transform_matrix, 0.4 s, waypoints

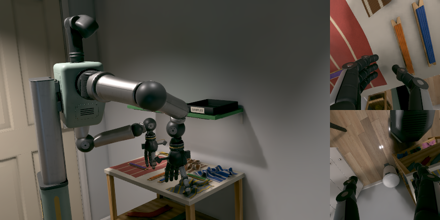R 348 -369 148, 0 0 -100, 0 100 0, 126, tips 0 -75 145, 23 74 147, 0 74 147, -23 74 147. L 436 158 54, 0 0 -100, -13 -99 0, 32, tips 0 26 145, 23 -24 147, 0 -24 146, -23 -24 146. Base. Camera -218 -1583 701, 39 90 -18, 91 -41 -6
right matrix: -1.000 0.001 -0.001 0.348 0.001 1.000 0.002 -0.369 0.001 0.002 -1.000 0.148; gripper: 0.126; thumb: 0.000 -0.075 0.145; index: 0.023 0.074 0.147; middle: 0.000 0.074 0.147; ring: -0.023 0.074 0.147
left matrix: 0.992 -0.130 -0.003 0.436 -0.130 -0.992 -0.003 0.158 -0.002 0.003 -1.000 0.054; gripper: 0.032; thumb: 0.000 0.026 0.145; index: 0.023 -0.024 0.147; middle: 0.000 -0.024 0.146; ring: -0.023 -0.024 0.146
base: 0.000 0.000 0.000

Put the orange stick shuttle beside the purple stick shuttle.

right matrix: -1.000 0.001 -0.001 0.348 0.001 1.000 0.001 -0.368 0.001 0.001 -1.000 0.148
left matrix: 0.964 0.265 -0.004 0.453 0.265 -0.964 -0.003 0.106 -0.005 0.001 -1.000 0.047; ring: -0.023 -0.023 0.146
